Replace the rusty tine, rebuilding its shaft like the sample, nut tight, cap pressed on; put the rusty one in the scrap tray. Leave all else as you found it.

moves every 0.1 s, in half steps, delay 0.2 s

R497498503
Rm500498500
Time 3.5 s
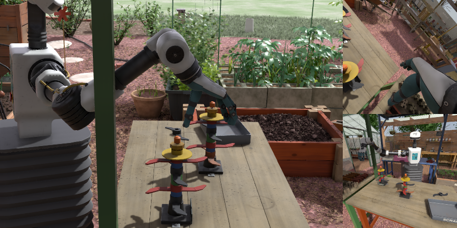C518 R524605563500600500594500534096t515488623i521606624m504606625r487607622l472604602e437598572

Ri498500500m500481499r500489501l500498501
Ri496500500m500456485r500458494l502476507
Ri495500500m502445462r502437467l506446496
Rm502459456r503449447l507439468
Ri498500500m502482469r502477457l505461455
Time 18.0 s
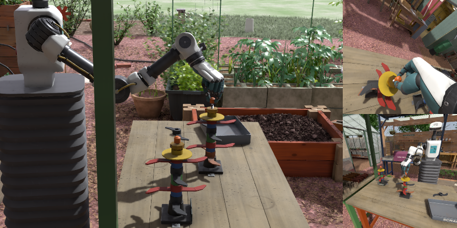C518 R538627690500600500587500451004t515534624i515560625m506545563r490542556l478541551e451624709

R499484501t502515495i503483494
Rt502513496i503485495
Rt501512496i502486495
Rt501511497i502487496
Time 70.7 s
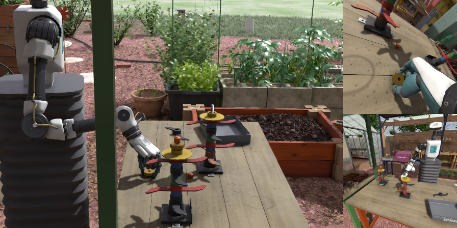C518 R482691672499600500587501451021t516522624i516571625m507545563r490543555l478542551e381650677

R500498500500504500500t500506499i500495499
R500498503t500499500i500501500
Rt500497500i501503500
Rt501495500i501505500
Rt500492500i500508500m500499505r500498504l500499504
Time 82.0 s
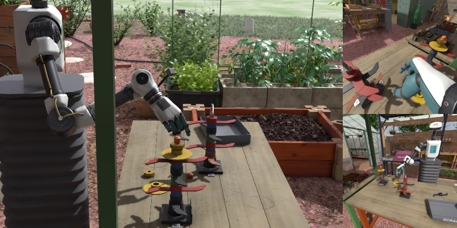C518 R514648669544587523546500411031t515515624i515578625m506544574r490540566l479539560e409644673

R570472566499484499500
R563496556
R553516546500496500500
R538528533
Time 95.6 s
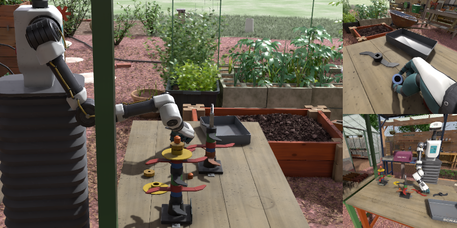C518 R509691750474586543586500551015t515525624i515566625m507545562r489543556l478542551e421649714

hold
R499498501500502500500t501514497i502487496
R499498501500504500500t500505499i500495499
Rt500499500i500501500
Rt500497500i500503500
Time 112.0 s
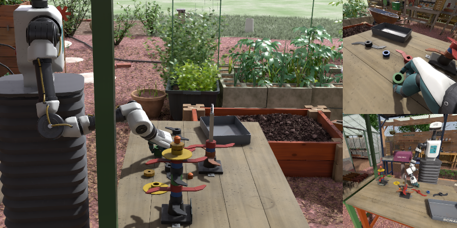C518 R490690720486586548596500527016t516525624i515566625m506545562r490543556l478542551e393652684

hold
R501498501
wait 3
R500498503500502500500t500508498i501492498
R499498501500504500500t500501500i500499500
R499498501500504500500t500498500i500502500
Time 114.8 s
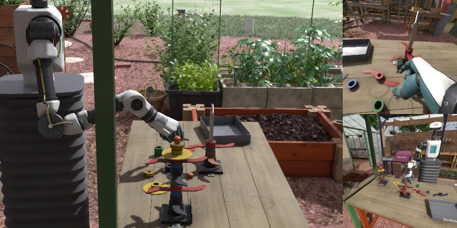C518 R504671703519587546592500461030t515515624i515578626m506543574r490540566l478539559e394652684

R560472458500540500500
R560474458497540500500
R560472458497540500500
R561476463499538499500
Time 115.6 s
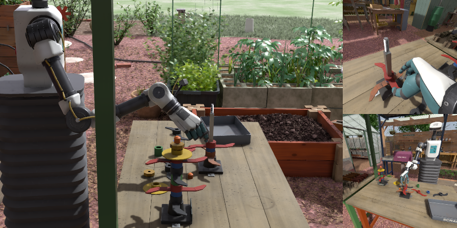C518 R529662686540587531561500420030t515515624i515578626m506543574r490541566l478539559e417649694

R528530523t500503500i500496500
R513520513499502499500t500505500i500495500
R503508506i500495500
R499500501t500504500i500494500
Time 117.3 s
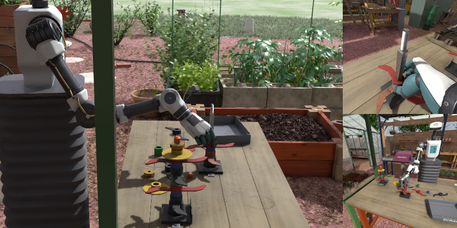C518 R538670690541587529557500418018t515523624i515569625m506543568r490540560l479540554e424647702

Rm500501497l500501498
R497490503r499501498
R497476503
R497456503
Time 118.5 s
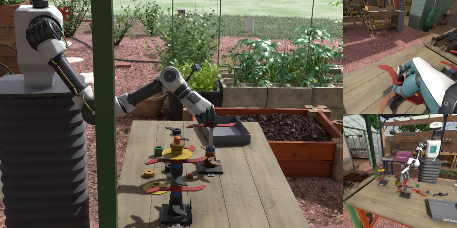C518 R537647690541587529557500418019t515523624i515569625m506544563r490542556l478541551e430643702

R497416503
R497420503
R496432501
R496450501
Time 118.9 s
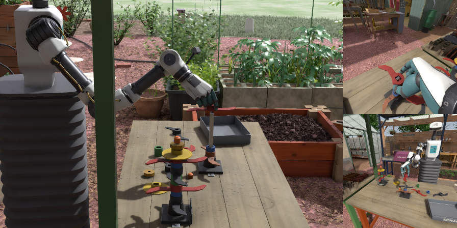C518 R537632690541587529557500418019t515523624i515569625m506544563r490542556l478541551e436638702

R497472500
R499486501
hold
hold
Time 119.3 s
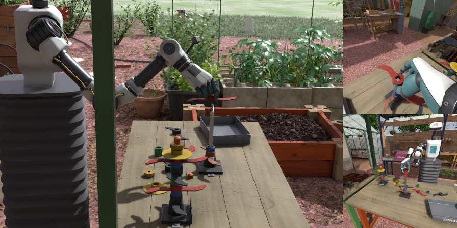C518 R537624690541587529557500418019t515523624i515569625m506544563r490542556l478541551e441634702

R499496479
R502502453500504500500
R507520424500506500500
R510542415500506500500
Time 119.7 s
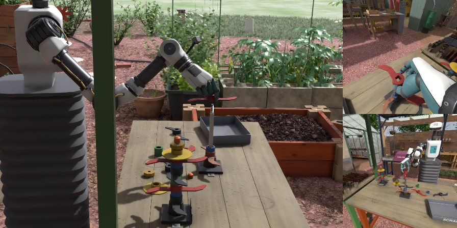C518 R538624687541587528557500418019t515523624i515569625m506544563r490542556l478541551e441634701

R509572427
R509594449
R506606463499502499500
R502606465
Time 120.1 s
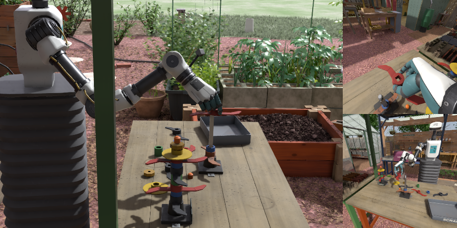C518 R540635672541587528555500416019t515523624i515569625m506544563r490542556l478541551e437634688

R495606458499504499500
R489606449
R485602445500504500500
R484600446
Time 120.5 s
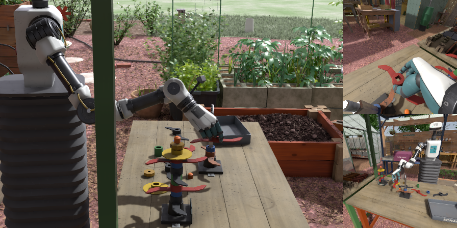C518 R540657664542587526553500415019t515523624i515569625m506544563r490542556l478541551e430638685

R486596455500504500500
R489590466
R492578483
R494566494
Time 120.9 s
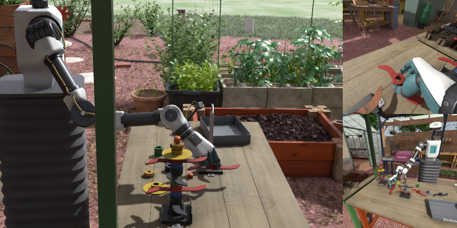C518 R538678654542587526552500414019t515523624i515569625m506544563r490542556l478541551e425640681

R496544501
R497524503
R499506501
R499500501
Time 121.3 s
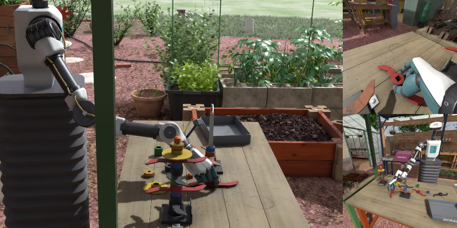C518 R537690652543587526551500414019t515523624i515569625m506544563r490542556l478541551e426640684

hold
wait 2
R497496503500502500500t501511498i502489498r500501500
R497496503500504500500t499500500i500499500r500500499
R497496503500504500500t500498500i500502500r500499500
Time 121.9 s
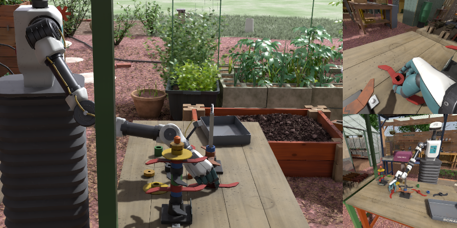C518 R538691652543587526551500414019t515523624i515569625m506544563r490542556l478541551e427640685

Rt500496500i500504500r500499500
Rt500493500i500508500m500499503r500499502l500499502
Rm500500506r500499504l500499505
Rt500496500m500499507r500499507l500499504
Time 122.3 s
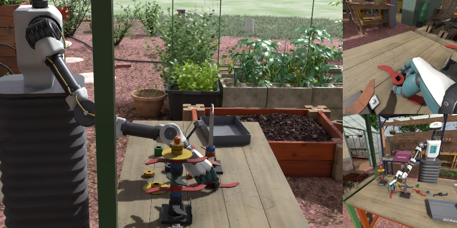C518 R538691652543587525550500413023t515521624i515572626m506544563r490541556l478541551e427640685

Rt501500500i500500499m500500506
R496480504i500499500m500500505r500500504l500500502
R497458508499496499500t500501500r500500502
R494440525499486499500m500500502r500500502
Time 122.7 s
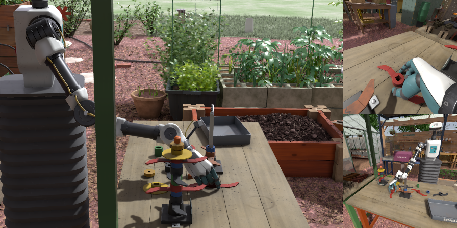C518 R538692652543587525550500413031t515515624i515578625m506543570r490540563l478540555e427640685

R490436547500472500500r500500502l501500502
R485440565500464500500
R486442572500460500500
R486444572500460500500l500500501
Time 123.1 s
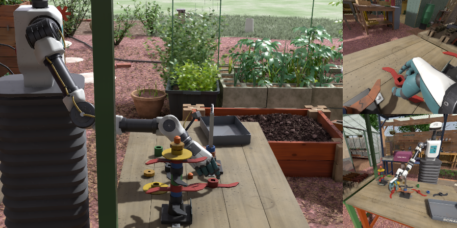C518 R537683657541587528557500418030t515516624i515577626m506544574r490540565l478540557e423642682

R486442572500460500500
R489448572501462501500l500499501
R495456575501464501500
R505480571500472500500
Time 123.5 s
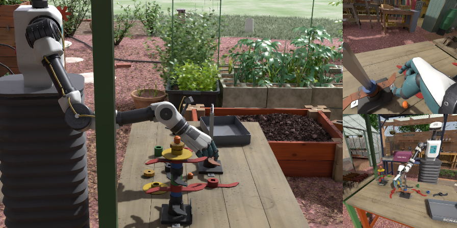C518 R534672671533587537576499435029t515516624i515577626m506543574r490540566l479540559e420642680

R518508567501484499500
R521528553
R517530537t500502500i500497500
R507522518t500505500i500494500
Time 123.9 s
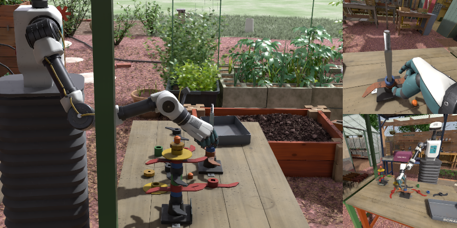C518 R535668684525587543587500451029t515516624i515577626m506543574r490540566l479539560e422643684

R501510507i500494500
R499500501t500504500i500494500
R499498501t500504500i500494500
R497498503t500504500i500494500
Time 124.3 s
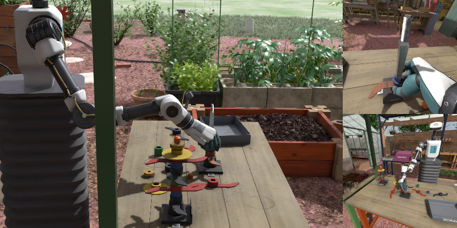C518 R538674689525587544587500451023t515520624i515573626m506543574r490540566l479539560e424644690

R497498503t500504500i500494500
Rt500504500i500498500
Rt500504499i501493498
Rt501511497i502487496m500500497r500500497l501501498
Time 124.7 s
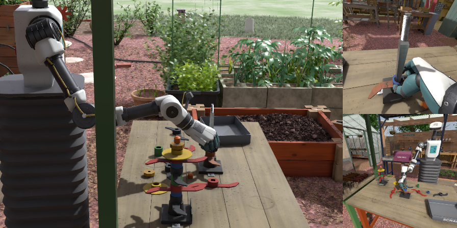C518 R538674689525586544587500451017t515524625i515567626m507543574r490540566l479539560e424644690

Rt501517496i503481494
Rt501516496m500500497r500500497l501500497
R497484503t501516496i502481494m500500497r500500497l500500498
R497468503m500500497r500500497l500500498
R497442503m500500497r500500497l500500498
R497420503
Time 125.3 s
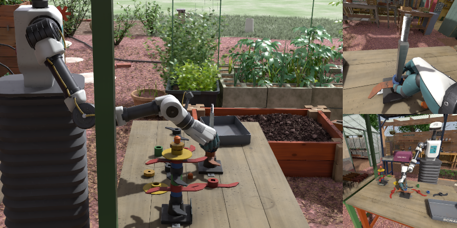C518 R538673689525587544587500451015t515525624i515566625m507544569r490540562l479539556e424644690

R496404501m500500497r500501497l501501498
R496396501
R497392503m500500497r500501498l500501498
R497390503
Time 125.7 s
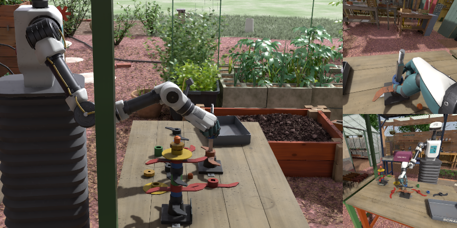C518 R538658689525586544587500451015t515525624i515566625m507544566r490540559l479540554e426642687

R497390503m500501498r500501498l500501498
R497392503
R497406503
R496428501r499502499l500500499
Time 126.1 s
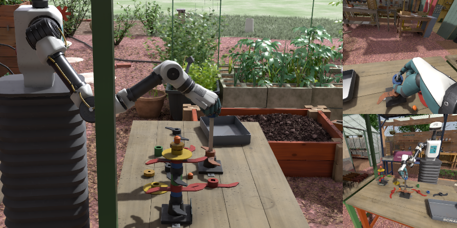C518 R538638689525586544587500451015t515525624i515566625m507544563r490541557l479541552e432637685

R499458501
R499480501
hold
hold
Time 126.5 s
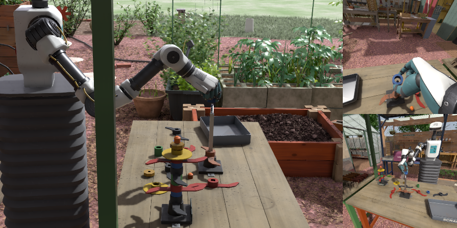C518 R537626689525587544587500451015t515525624i515566625m507545563r490543556l478541551e438632684

R474488505
R449482508
R416488512
R398508513
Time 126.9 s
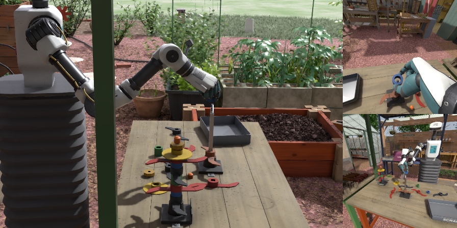C518 R535625690525586544587500451015t515525624i515566625m507545563r490543556l478541550e437632684

R399542514
R411570512
R422590512
R428596512
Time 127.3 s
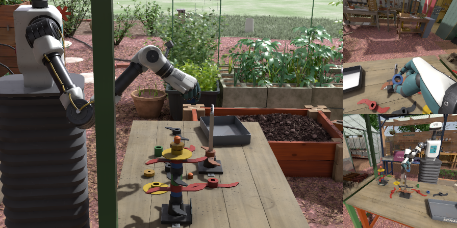C518 R517629692525587543587499451015t515525624i515566625m507545563r490543556l478541550e423637674

R429598513
R429598513
R428600512
R429598510
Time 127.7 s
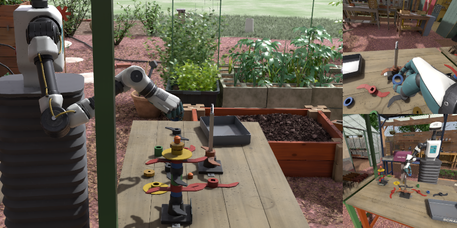C518 R503648694525586544587500451015t515525624i515566625m507545563r490543556l478541550e401642667

R431596509
R432598510
R442596509
R455592508
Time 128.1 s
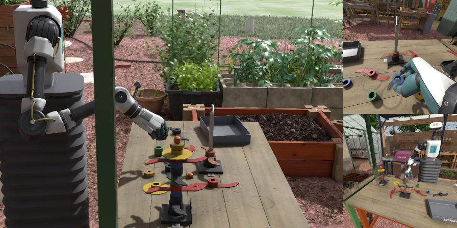C518 R489668696525586544587500451015t515525624i515566625m507545563r490543556l478541550e381646669

R474584505
R490572504
R500552503
R501530501
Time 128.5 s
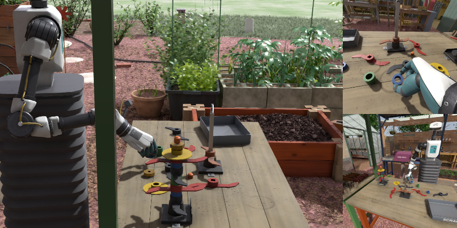C518 R481686697525586544587500451015t515525624i515566625m507545563r490543556l478541550e368649677

R501512501
hold
hold
hold
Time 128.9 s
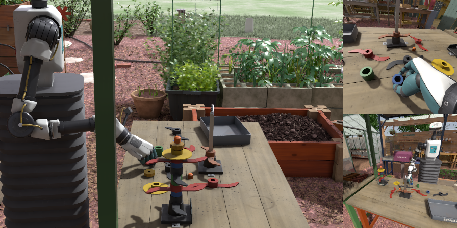C518 R481692697525586544587500451015t515525624i515566625m507545563r490543556l478541550e367650681

hold
R503498503
R504500501
R504500501
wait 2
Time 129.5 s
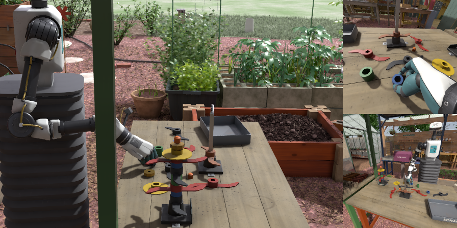C518 R481692697525586544587500451016t515525624i515565625m507545563r490543556l478541550e367650681

R501498501500502500500t500509498i501491498
R501500501500504500500t499500500i500500501
Rt500498500i500502500
Rt500496500i500504500
Rt500491500i500512499m500500502r500499502l500499501
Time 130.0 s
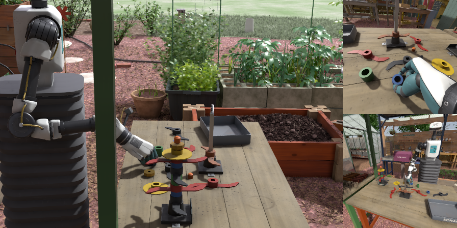C518 R482692697526586543586500450017t515523624i515566626m507545563r490543556l478541550e367650681

Rt500490500i500513499m500500506r500497503l500499503
Rt499491500i500512499r500499505l501498506
R501498504t499493500i500505500m499500506r500499503l500500504
R506484503t498494500i500500501m499499505r500501505l500500502
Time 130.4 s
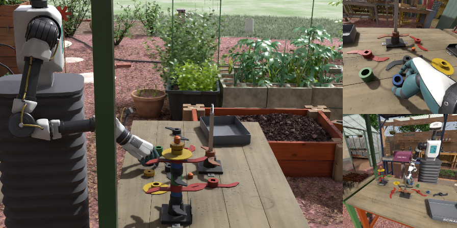C518 R482692697526586543586500450030t516516624i515578625m507544567r490541558l478540552e367651682

R513464502i500498501m500499505r500499505l500500502
R540448495t499502500i500497500
R569442488t500505500r500500502
R595448480r500500501l501500502
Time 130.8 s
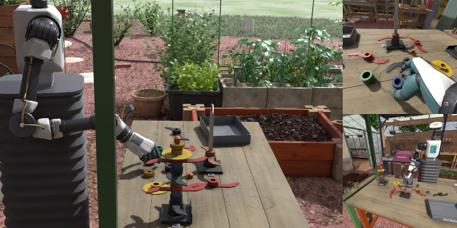C518 R483688697526586543586500449037t515510624i515580626m506543573r490541564l478540557e368650681

R604454474
R606460472499498501500t500502500
R606464469
R606470466l500499501
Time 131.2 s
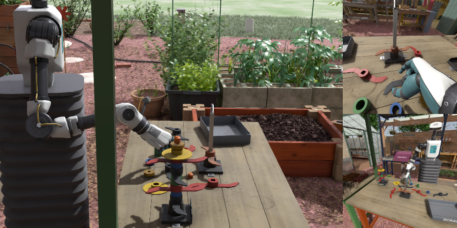C518 R501679692525586544586500450031t515514624i515578625m507543574r490540566l479540559e385650677

R606472466
R604476472
R595484483499500499500
R578500505
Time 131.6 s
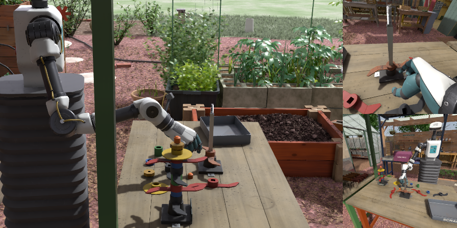C518 R522673685524587544587501451030t515515624i515578625m507543574r490540566l478539560e406647678

R555518530
R531530540
R515532536t500502500i500498500
R505520520500500500500t500505500i500495500
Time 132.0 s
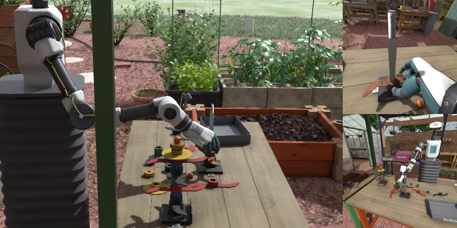C518 R536675686524587544587500451030t515515624i515578625m507543574r490540566l478539560e422643686

R500510508
Rt500504500i500495500
R497500500t500504500i500495500
Rt500504500
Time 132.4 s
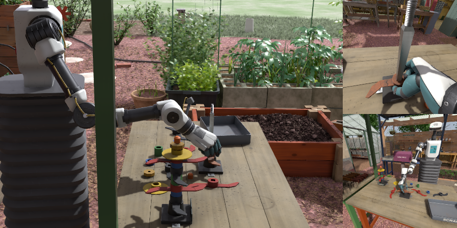C518 R538679689524587544587500451024t515520624i515574625m507543574r490540566l478539560e425644691

Rt500499500i500496500
Rt500503499
Rt502519495i503482495m500500498r500500498l501501498
Rt503535488i505468487m500500497r500500497
Rt504541484i506462482m500500497l501500497
Rm500500497r500500497l501500497
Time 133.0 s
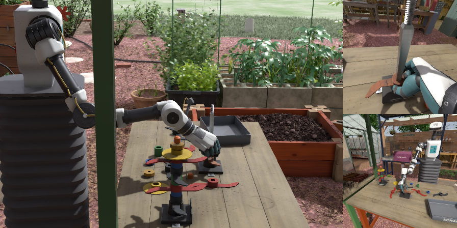C518 R538679689524587544587500451019t515522624i515569625m507543574r490540566l479539559e425644691

R497494503m500500497r500500497
R496494501t505539484i504462482m500500497r500500497l500500498
R496494501t506539484m500500497r500500497l500500498
hold
